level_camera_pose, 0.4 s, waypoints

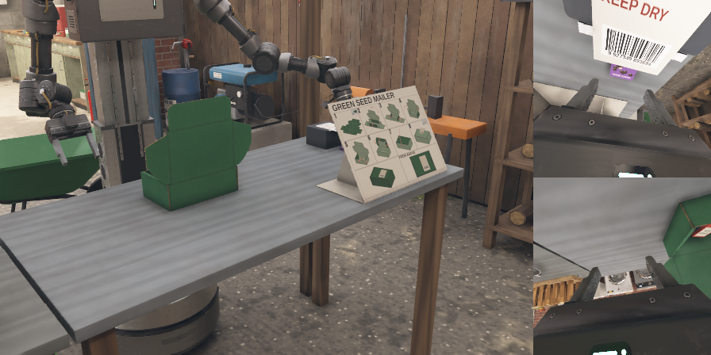R -526 423 1359, 43 75 -51, 77 -1 64, 80. L 317 497 1846, 29 90 -33, 75 1 66, 80. Base. Camera 574, -1 34 94, 100 2 0
R368606590543575449577499564080 L579624712529590467575501566080 B500500500

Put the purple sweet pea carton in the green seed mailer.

L580639710523594474575500566080
